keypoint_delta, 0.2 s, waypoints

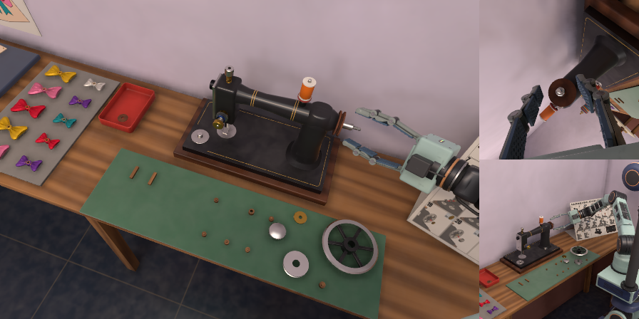R 297 560 450, -66 26 71, -17 86 -48, 63. Base. Camera 750, 5 84 54, 100 -6 0

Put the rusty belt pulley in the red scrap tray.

R494500502500500500500500500
